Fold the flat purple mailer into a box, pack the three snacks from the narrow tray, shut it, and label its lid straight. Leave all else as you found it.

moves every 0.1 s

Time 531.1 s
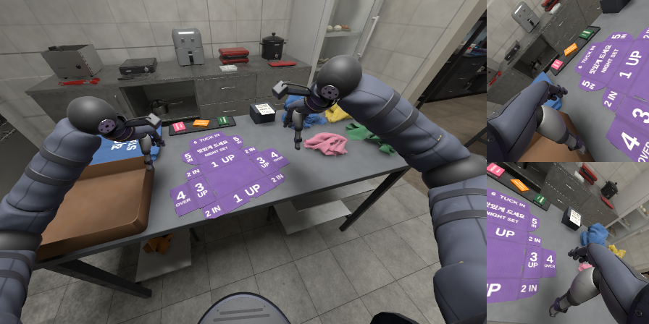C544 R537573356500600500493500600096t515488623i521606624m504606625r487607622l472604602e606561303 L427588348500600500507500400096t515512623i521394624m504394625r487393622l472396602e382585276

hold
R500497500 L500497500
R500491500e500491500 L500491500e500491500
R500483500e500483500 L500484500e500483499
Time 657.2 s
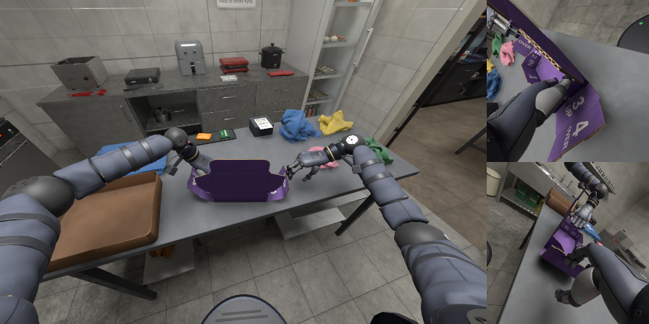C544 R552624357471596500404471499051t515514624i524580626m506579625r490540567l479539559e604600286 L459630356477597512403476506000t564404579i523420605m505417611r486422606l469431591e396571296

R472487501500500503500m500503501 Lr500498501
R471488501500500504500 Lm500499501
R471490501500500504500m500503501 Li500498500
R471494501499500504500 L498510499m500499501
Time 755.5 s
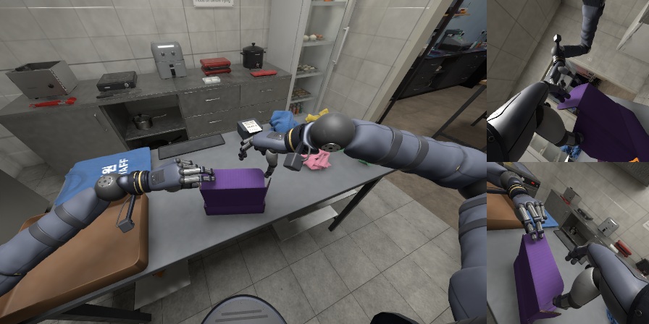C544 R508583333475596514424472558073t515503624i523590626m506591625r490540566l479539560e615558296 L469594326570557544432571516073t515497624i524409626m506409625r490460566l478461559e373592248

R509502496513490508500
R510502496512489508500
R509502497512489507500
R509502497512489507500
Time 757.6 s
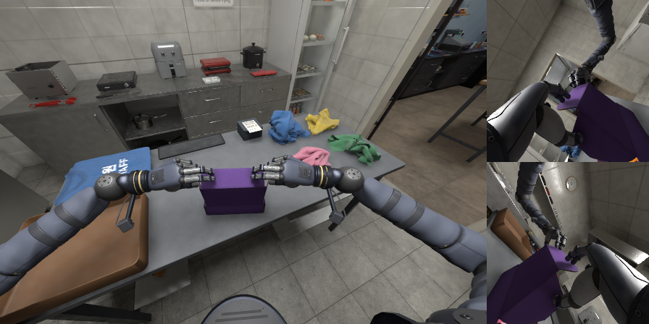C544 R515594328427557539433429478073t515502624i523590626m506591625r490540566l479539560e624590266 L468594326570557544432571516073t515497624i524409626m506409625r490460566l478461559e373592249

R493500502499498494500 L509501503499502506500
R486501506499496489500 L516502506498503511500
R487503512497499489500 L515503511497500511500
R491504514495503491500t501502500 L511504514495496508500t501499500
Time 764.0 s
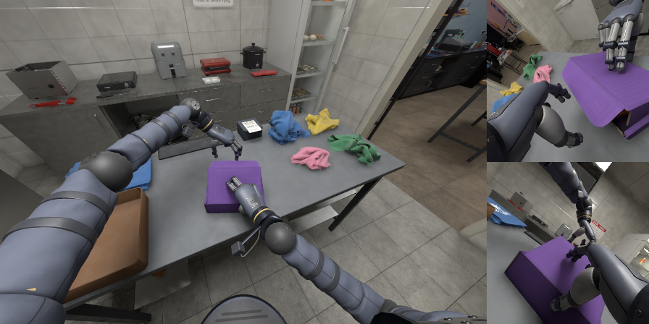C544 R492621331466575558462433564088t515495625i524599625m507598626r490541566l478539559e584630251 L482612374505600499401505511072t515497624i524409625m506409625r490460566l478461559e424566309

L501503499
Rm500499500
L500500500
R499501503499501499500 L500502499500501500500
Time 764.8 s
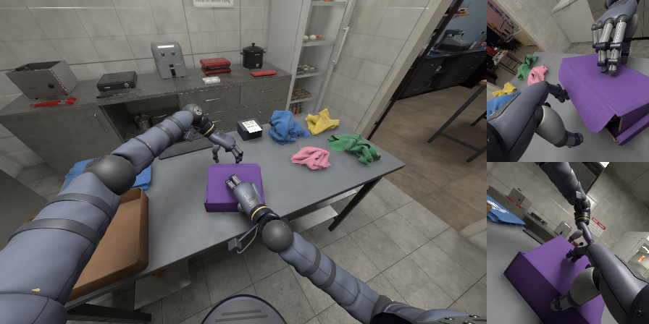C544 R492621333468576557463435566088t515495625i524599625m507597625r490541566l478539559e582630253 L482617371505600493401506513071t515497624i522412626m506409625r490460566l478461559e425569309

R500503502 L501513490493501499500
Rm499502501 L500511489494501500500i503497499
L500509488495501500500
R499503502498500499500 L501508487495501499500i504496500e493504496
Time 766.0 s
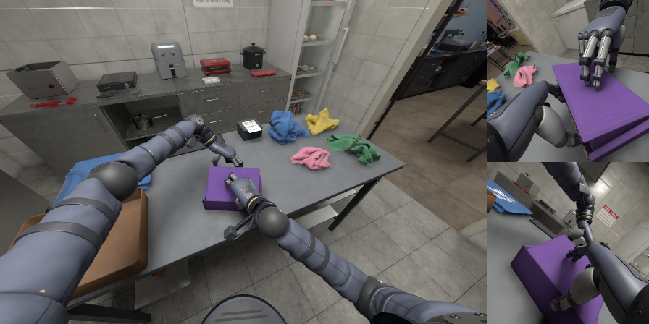C544 R491622334475586545459448575089t515495625i524599625m505599625r490541566l478539559e578629263 L482623363505598479401508512073t514497624i524409625m506409625r490460566l478461559e424573308

R498506503498502499500 L500501501500503499500
R494506506498505499500 L501501506500506499500t502499501
R492506509496506498500 L501499510501507499500
R494507509491504496500 L500495512504505498500t499501500i501499500
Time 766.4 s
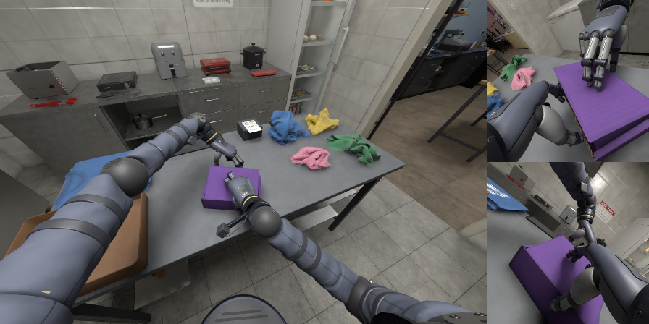C544 R489623336479587545463451579088t515495625i524599625m507598626r490541566l478539559e573630263 L483623366504598480402507518073t516497625i524409625m506409625r490460566l478461559e431571310

R497507507489501495500 L499490512507502498500t499497500i500502500m500503500
R499506504490500495500 L497485512510501499500t499492500i499505500m500505500r500500497l501499498
R499504502492500497500 L493482510509501499500t500488500i500507500m500507500l501499497
R499503502494500498500m500501500 L488483508507501499500t499503499i500499500m500498500r500500501l501500501
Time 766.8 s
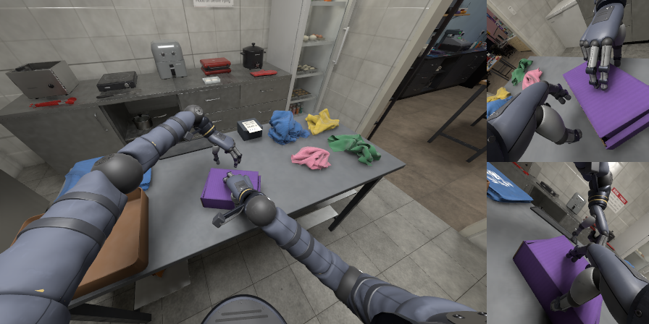C544 R489625337484593534461463584089t515495625i524599625m506599626r490541566l478539559e569629269 L481617371505600493402506520059t516489625i523414625m506415625r490460563l479460557e429568310

R499504502494500497500 L486484506505500500500r500500502l500500502
R499503503494500497500m501500499 L485483504504500500500l500500502
R498502502494500498500e497495511 L484484503503500500500r500500501l500500501
R499503502494500497500 L483486501t500501500
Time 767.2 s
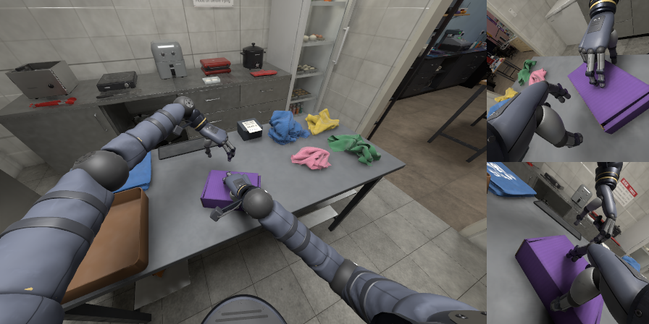C544 R488626337488596526460471587089t515495625i524599625m506599625r490541566l478539559e567628272 L474610373505600499402505521072t515497624i524410625m506410625r490460566l479461559e422566309

R499504503494499497500e500493515 L482487500
R499504502493499497500e501492517 L482488499
R500504502494500497500e500493513 L485490499
Re499496506 L492495499500500500500
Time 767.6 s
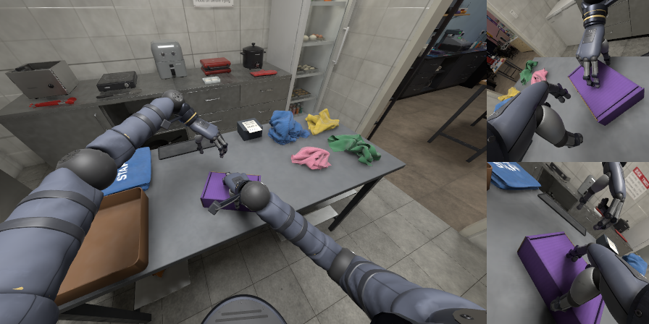C544 R488627338492598519459480589089t515495625i524599625m507598625r490541566l478539559e567625278 L467605372505600499402505521072t515497624i524410625m506410625r490460566l479461560e417563308

L498499500
hold
Rm500500501
hold
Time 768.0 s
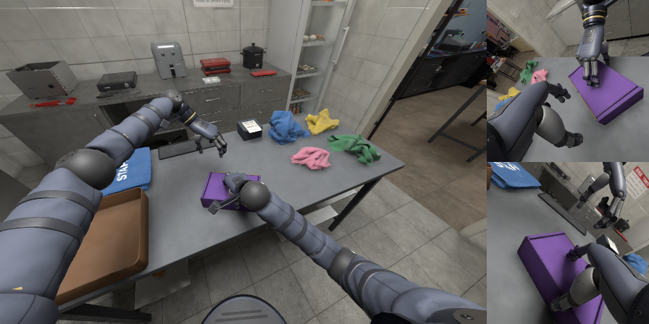C544 R488627338492598519459480589089t515495625i524599625m507599625r490541566l478539559e567624279 L467605372505600499402505521072t515497624i524410625m506410625r490460566l479461560e417563308

R499500500m499500501 L499500499500499500500t500496500i500503500m500503500
R499495498499500500500 L494498490500493500500t500487500i500512500m500512500e474501490
R500488496 L487494478500487500500e452502479
R503479493 L482492471500484500500t500488500i500512500m500512500
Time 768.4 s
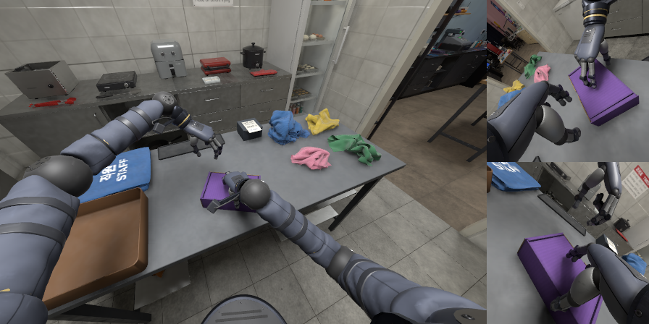C544 R489624336492598518459481589089t515495625i524599625m506599626r490541566l478539559e566624279 L463603365504600500400504507051t515486624i524420625m506420625r490460566l479461560e406564303

R507473491e504491514 L483491470500482500500t500490500i500512500m500512500
R513469492m500500499e512485521 L485491471500482501500t500491500i500505500m500506500
R520468494499499500500e512485519 L487492472499483501500t500497500i500506500m500505500
R528470495498496499500e516487513 L486492472499483500500t500497500m500503500
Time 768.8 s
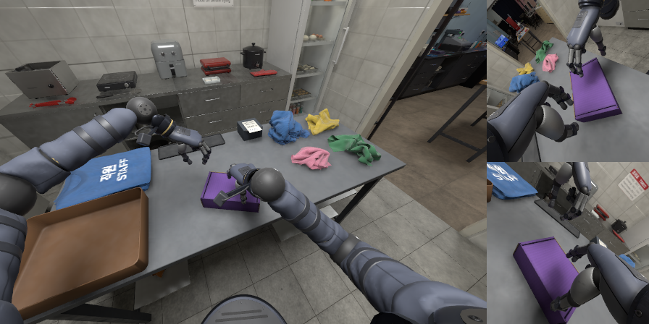C544 R496610333492598517457481588089t515495625i524599625m506599625r490541566l478539559e569619286 L456600353503600500402503480034t515478624i524429626m506429625r490460566l479461560e387563289

R535474495498493498500 L485491472499483500500t500499500i500502500m500501500
R542478496497491497500 L485491472499483500500t501490498i499505499m500505499r500500498l500500498
R547482498496490497500 L486492473500483501500t500498500i500502500m500501500r499500500l501500500
R549484499495489497500 L486492473500483501500t501493499i499504499m500504499r500500499l500500499
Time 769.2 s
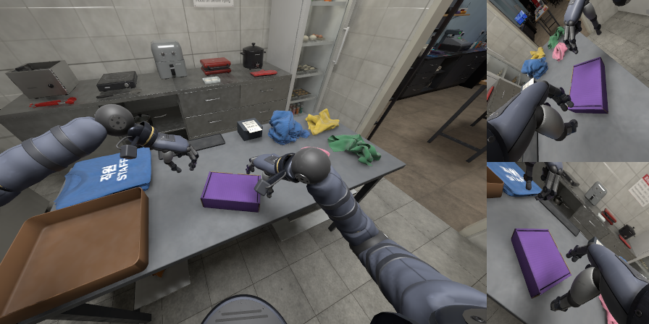C544 R515601332494599511445487582089t515495625i524599625m506599625r490541566l478539559e583613288 L450596341502600501411502455025t515473624i524433625m506432625r490460565l479461559e375560276

R548485498495488497500e543479495 L485492473499483501500t500503501i500498501m500499501r500500501l500500501
R547484498495488496500e549472494 L484491472499483501500i500498500
R547484498495489496500 L484491472499483500500
R547484497495489497500e540474487 L485491472499483500500
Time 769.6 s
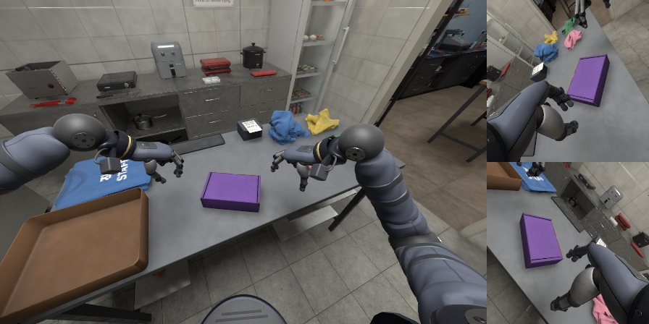C544 R536594331498600504430496572089t515495625i524599625m506599625r490541566l478539559e602603285 L443592328501600501426501433028t515475624i523431625m506432626r490460566l478461560e367557261

R545486498496489497500e540471484 L485492473499484501500
R529490499497493498500e525480489 L490495482500490501500
R510496499 L497499494500496500500
hold
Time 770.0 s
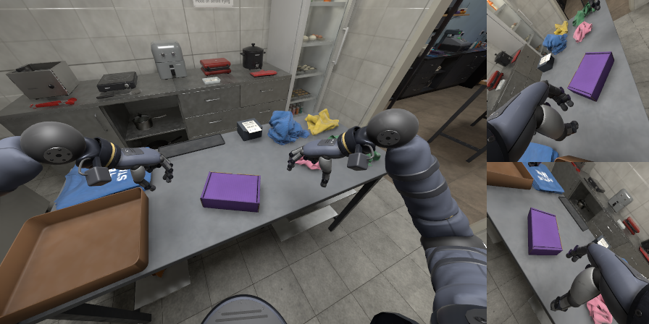C544 R546590330500600500424500565089t515495625i524599625m506599625r490541566l478539559e613595281 L439591322500600501435501424028t515475624i523431625m506432626r490460566l478461560e363555252

hold
R499501500500500500500
hold
L500499499
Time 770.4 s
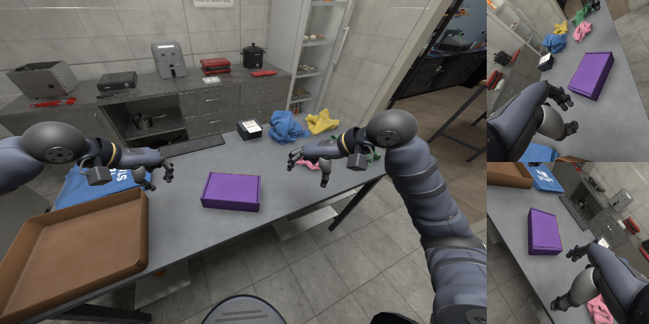C544 R546591330500600500424500565089t515495625i524599625m506599625r490541566l478539559e613595281 L439591322500600500435500424028t515475624i523431625m506432626r490460566l478461560e364555252

R500500500 L500499499
hold
hold
hold
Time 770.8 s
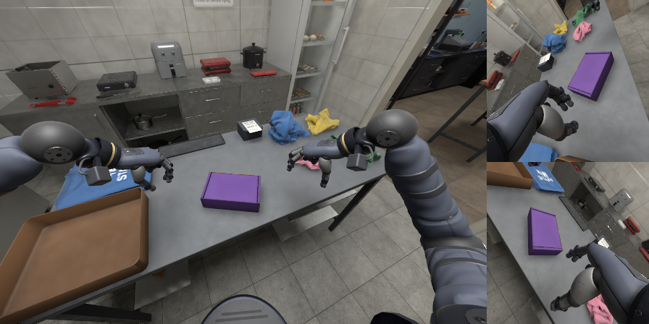C544 R546591330500600500424500565089t515495625i524599625m506599625r490541566l478539559e613595280 L439590322500600500435500424028t515475624i523431625m506432626r490460566l478461560e364555252

B503500500
B515500500
B531500502
B543501508
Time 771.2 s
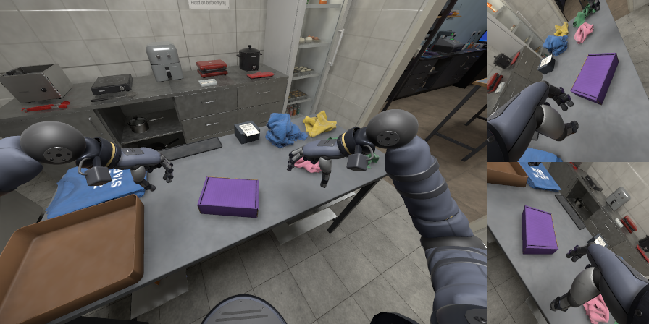C544 R546590331500600501424499566089t515495625i524599625m506599625r490541566l478539559e613595280 L439590322500600501435501424028t515475624i523431625m506432626r490460566l478461560e363555251

B549501510
L499502503499500500500 B548501508
B540502508
B527502507
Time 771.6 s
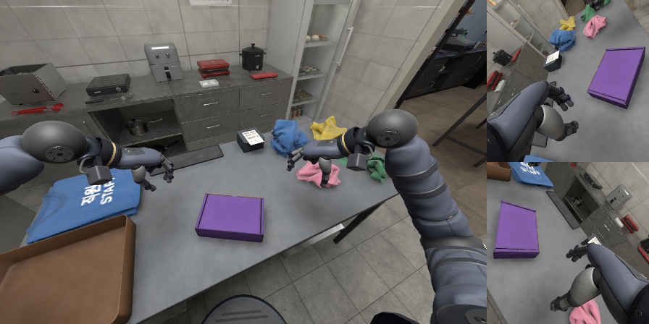C544 R546591330500600500424500565089t515495625i524599625m506599625r490541566l478539559e613595277 L440591322500600499435500424028t515475624i523431625m506432626r490460566l478461560e364555250

hold
hold
hold
hold
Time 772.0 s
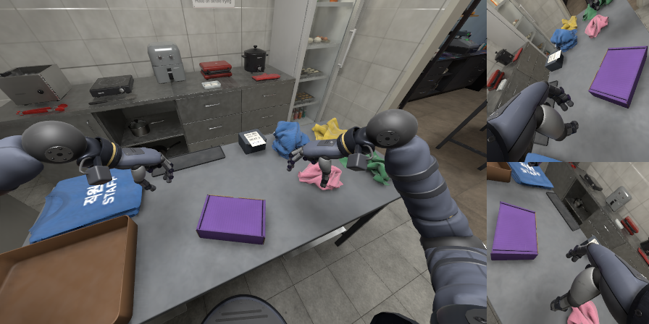C544 R546590330500600501424500565089t515495625i524599625m506599625r490541566l478539559e613595282 L439590322500600500435500424028t515475624i523431625m506432626r490460566l478461560e364555253

hold
hold
hold
hold
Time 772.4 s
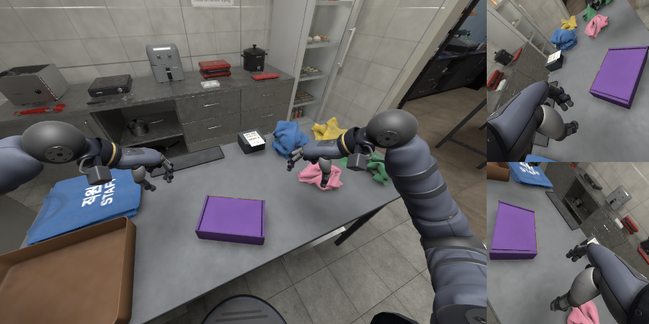C544 R546591330500600500424500565089t515495625i524599625m506599625r490541566l478539559e613595280 L439591322500600500435500424028t515475624i523431625m506432626r490460566l478461560e364555252

R500499499
hold
B500500500
Rt499499500i498501500m500492500
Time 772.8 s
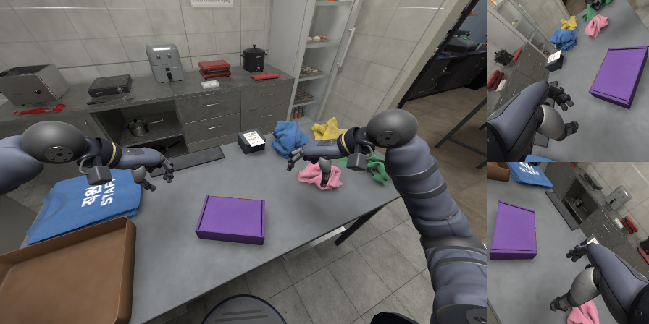C544 R546591330500600500424500565089t515495625i524599625m506599625r490541566l478539559e613595280 L439591322500600500435500424028t515475624i523431625m506432626r490460566l478461560e364555252

R500500499t500497500i496504500m499469491
Rt500494499i493506499m499450469
Rt500494498i493505498m500455454
Rt500496499m501476459
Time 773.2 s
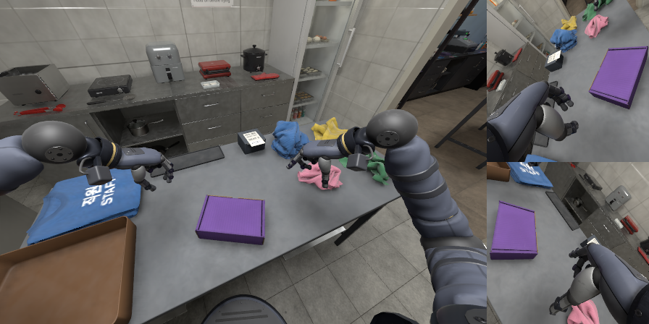C544 R546591330500600500424500565071t515489623i517604625m505546588r490541566l478539559e613595280 L439591322500600500435500424028t515475624i523431625m506432626r490460566l478461560e364555252

hold
hold
hold
R494501516503502502500t500505501i500496500
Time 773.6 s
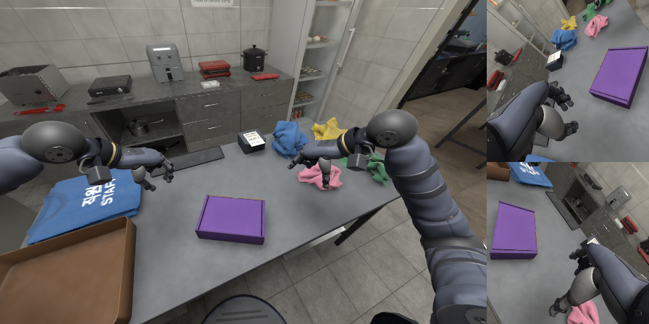C544 R546591331500600501425499566070t515488623i515601625m506544574r490541566l478539559e613595280 L439591322500600500435500424028t515475624i523431625m506432626r490460566l478461560e364555252

R489502532505505504500t500511501i500489500
R486503539506506505500t500514501
R486503539507506504500t500513498
R487503537507506504500t500511492i500493489
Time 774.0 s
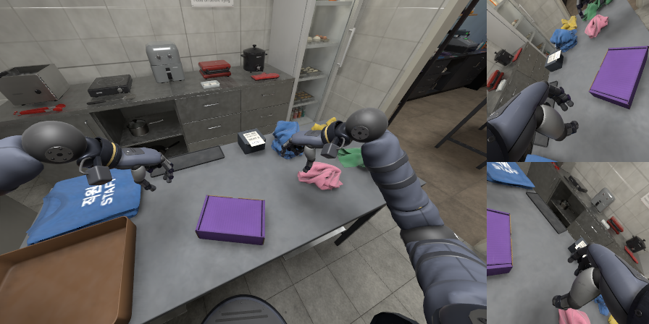C544 R540592348494599510431488572048t515504623i515590625m506544574r490541566l478539559e607597286 L439591322500600500435500424028t515475624i523431625m506432626r490460566l478461560e364555252

R487502537507506505500t500513484i500488482
R486502537507506505500t501510485i501489484
R486503538507506505500t501511489i501491491
R486503538508506505500t500503497i500500501
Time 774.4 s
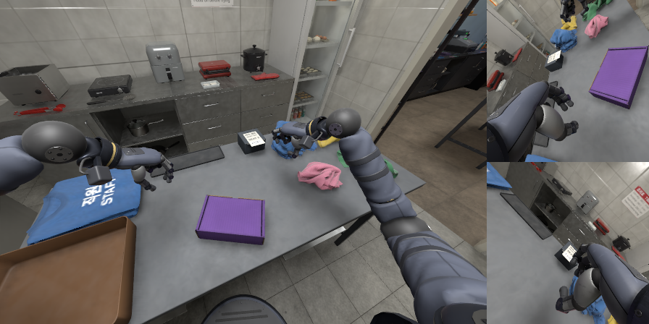C544 R534593365488597520439476576027t516518607i516575608m506544574r490541566l478539559e599600291 L439591322500600500435500424028t515475624i523431625m506432626r490460566l478461560e364555252

R487503538508506505500t500508497i501494497m500500498r500500498l501500499
R487503537507506505500t500503499i500498499m500499500r500499500l501500500
R486503537507507505500t501508498i502490496m500500498r500500499l500500499
R486503538507507505500t501500500i500498501m500500501r500500501l500500501
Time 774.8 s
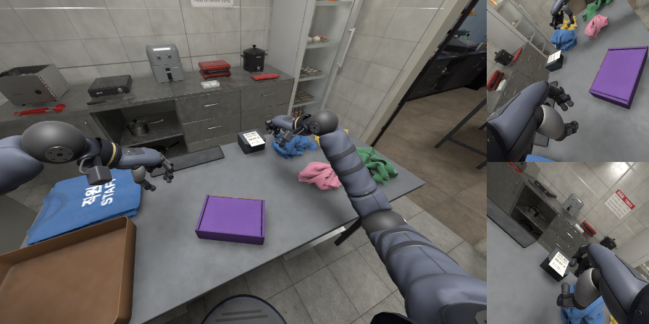C544 R527594382483594531448465578018t517524606i517570606m506544573r490540565l479539559e590602295 L439591322500600500435500424028t515475624i523431625m506432626r490460566l478461560e364555252

R486503538507506505500t500501500i500497500m500501500
R486503538508506504500t501506498i501493498m500500498r500500498l500500498
R487503537508506504500t500499500i500502500m500500501r500500501l500500501
R487503537507506505500t500498501r500500501l500500501
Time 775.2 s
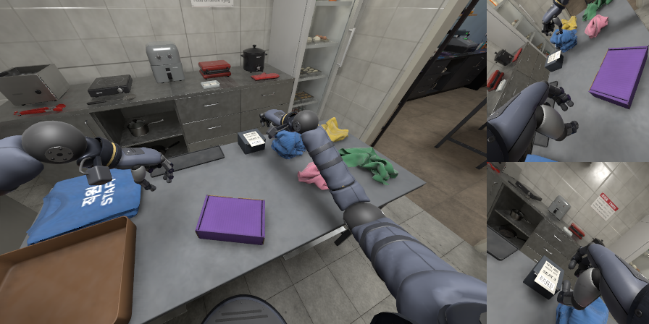C544 R521596399480589542458454578015t517526605i518567606m506544573r490540565l479539559e579602300 L439591322500600500435500424028t515475624i523431625m506432626r490460566l478461560e364555252

R487505536508506506500i499506502m500500502
R488512531510506506500
R492521523511505506500
R498530508511503506500
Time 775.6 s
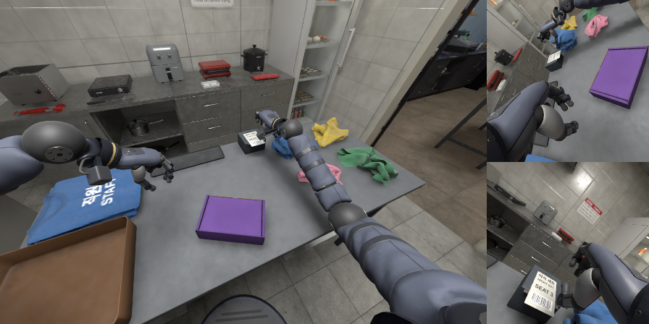C544 R517602411476580555468440573020t517523607i517571608m506544574r490540566l478539560e570605301 L440591322500600500435500424028t515475624i523431625m506432626r490460566l478461560e364555252

R504532495510502505500
R504521493507501503500
R502507497
hold
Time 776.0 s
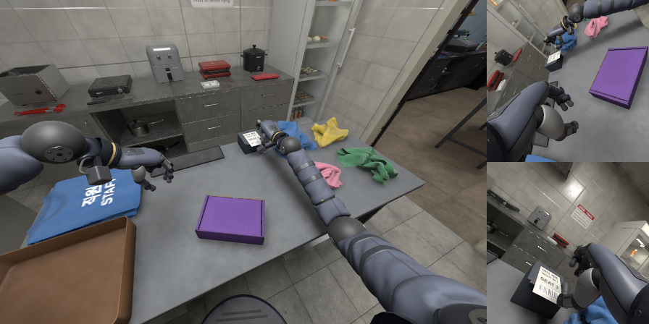C544 R517609410474574562471433568020t517523607i517571608m506544574r490540566l478539560e570612295 L439591322500600500435500424028t515475624i523431625m506432626r490460566l478461560e364555252

hold
hold
R500511502
R500522503
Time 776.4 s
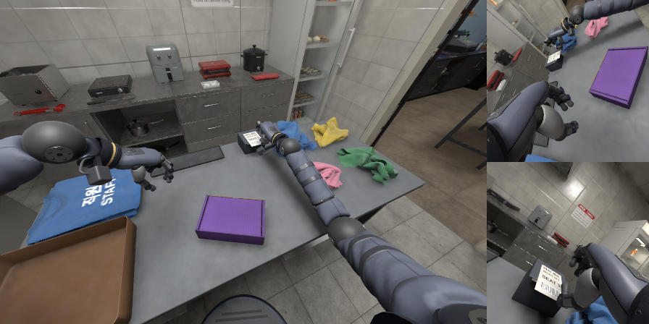C544 R517613410474574562471433569020t517523607i517571608m506544574r490540566l478539560e570612295 L439591322500600500435500424028t515475624i523431625m506432626r490460566l478461560e364555252

R500527504
R500525504500499500500
R500521503
R500516503
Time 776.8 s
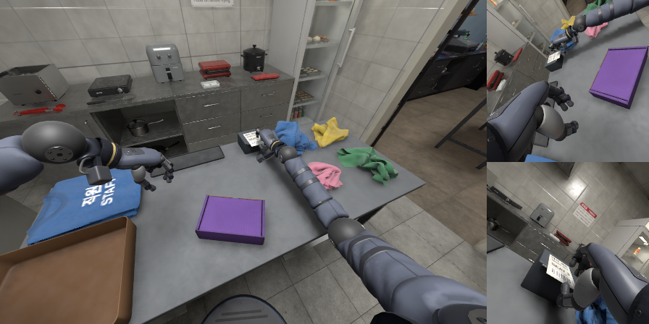C544 R517623412474574561471433568020t517523607i517571608m506544574r490540566l478539560e570612294 L439591322500600500435500424028t515475624i523431625m506432626r490460566l478461560e364555252

R499513504
R498509506
R497505507
R496501509
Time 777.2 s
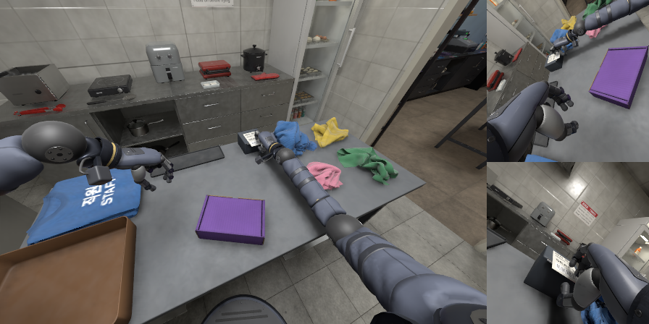C544 R516627415473574561471433568020t517523607i517571608m506544574r490540566l478539560e569611296 L439591322500600500435500424028t515475624i523431625m506432626r490460566l478461560e364555252

R496499510
R496500508
R498500505
hold
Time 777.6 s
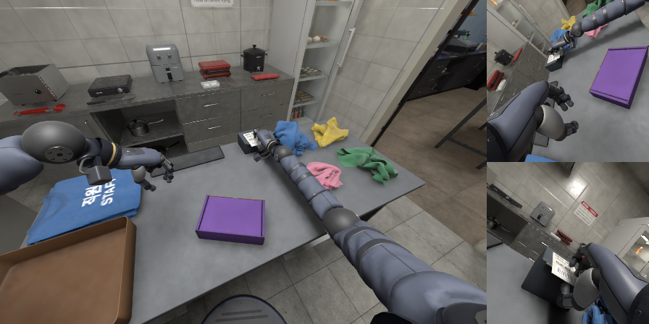C544 R515627418474574561471433568020t517523607i517571608m506544574r490540566l478539560e567608299 L439591322500600500435500424028t515475624i523431625m506432626r490460566l478461560e364555252

hold
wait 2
R500500499t500504500i500496500
Rt501505500i501495500
R501500498
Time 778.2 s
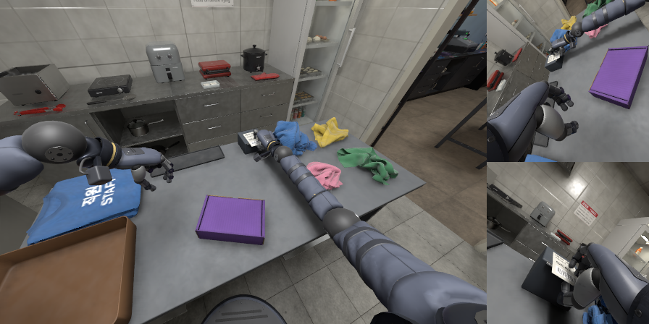C544 R515627418474574561471433568015t517526607i517568608m506544574r490540566l478539560e567608299 L439591322500600500435500424028t515475624i523431625m506432626r490460566l478461560e364555252

R501500498i501495500
R501501498i500495500
R501501498t500501500i500495500
R502501498t500502500i500495500
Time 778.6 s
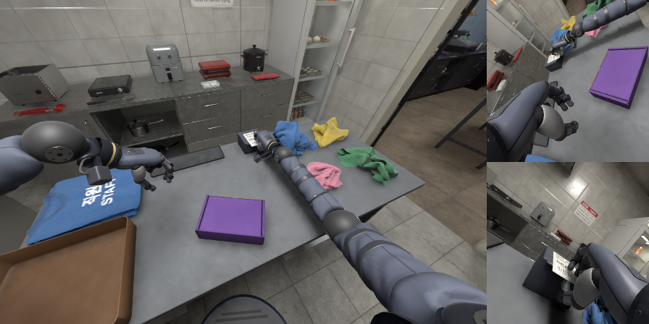C544 R515627417474574561471433568010t518528607i518562608m506544574r490540566l478539560e567609298 L439591322500600500435500424028t515475624i523431625m506432626r490460566l478461560e364555252

R502501498t500504500i501495500
R501501498t500504500i501495500
R501501498t500504500i501495500
R501501498t500503500i499500500
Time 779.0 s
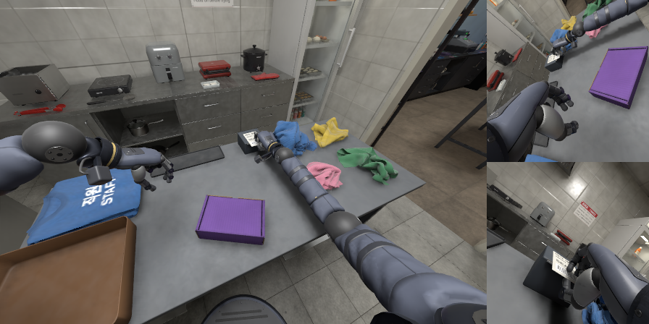C544 R516627416473574562471433568004t518532607i519559609m506544574r490540566l478539560e568610297 L439591322500600500435500424028t515475624i523431625m506432626r490460566l478461560e364555252

R501502498t500503499i500501499
Rt500504499
Rt500500499i501496499
R500499500t500501498i501493498m500500498r500500498l500500498
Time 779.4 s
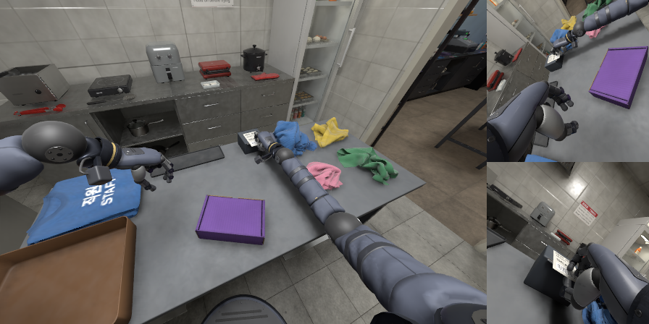C544 R516627416474574562471433568003t518534606i518560608m506544574r490540566l478539560e568610297 L439591322500600500435500424028t515475624i523431625m506432626r490460566l478461560e364555252

Rm500500497r500500497
Rt500503498m500500497l501500497
R500500499m500500497r500500497
Rm500500497r500500497l501501498
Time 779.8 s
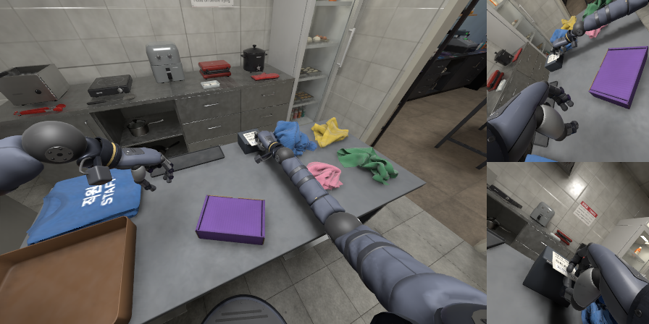C544 R516627416474574562471433568001t517535605i519557608m506544570r490540563l479539557e568610297 L439591322500600500435500424028t515475624i523431625m506432626r490460566l478461560e364555252

Rt501503499m500500497l500500498
Rt501504499i501494498m500500497r500500497l500500498
Rt501505498m500500497l500500498
Ri501493497m500500497r500501498l500501498
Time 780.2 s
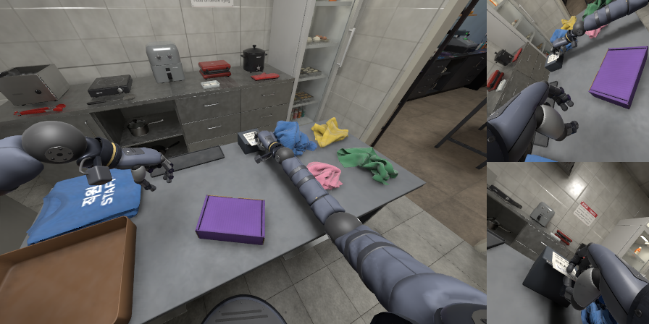C544 R516626416473574562471433568000t518536606i519557608m506544567r491540560l479540554e568610297 L439591322500600500435500424028t515475624i523431625m506432626r490460566l478461560e364555252

R500502500t501506497i501492496r499501498l500501498
Rm500501498l500501498
Rm500501498r500501498l500501498
R500502500m500501498r500501498
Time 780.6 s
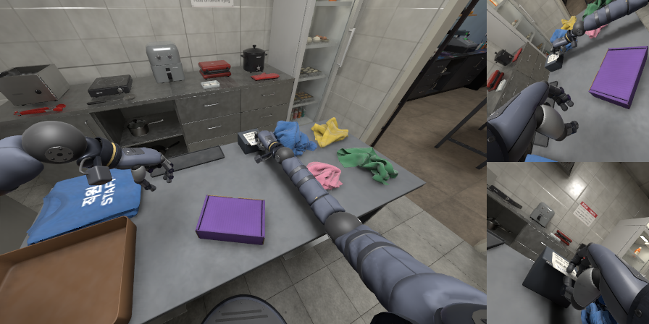C544 R516626416473574562471433568000t518537605i519557608m506545564r490542558l478541552e568610297 L439591322500600500435500424028t515475624i523431625m506432626r490460566l478461560e364555252

R500499501499500499500
R499496503498500499500r500501499
R498493504498500499500t501505498i502492496
R498492505497500499500i501493497
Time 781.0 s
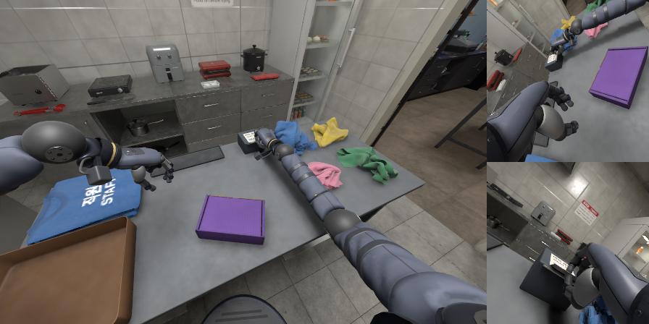C544 R516624417474576560470435570000t518539604i519553607m506545563r490543556l478541551e568608298 L439591322500600500435500424028t515475624i523431625m506432626r490460566l478461560e364555252

R497489506497500499500
R496486508497500498500t500503500
R496483508496500498500t500504499i501495497
R496482509496500498500t500505499
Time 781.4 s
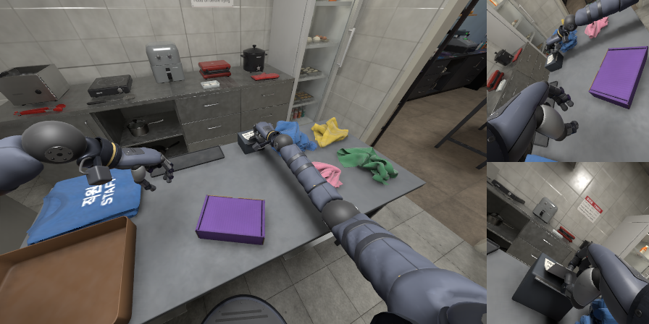C544 R514618420476580555468440573000t518540604i519552607m506545563r490543556l478541551e566604303 L439591322500600500435500424028t515475624i523431625m506432626r490460566l478461560e364555252

R495484510496500498500i501494497
R495483511496500499500
R496482511496500499500t500505498
R496482510495500498500t501506498
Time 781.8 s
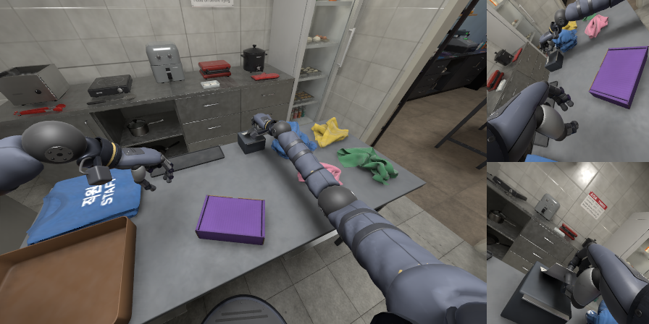C544 R512611425478584550467446577000t518540605i519552607m506545563r490543556l478541551e562596309 L439591322500600500435500424028t515475624i523431625m506432626r490460566l478461560e364555252

R496481510495500498500
R496479510495500498500
R496477509495500497500i502493496
R497475505495500497500
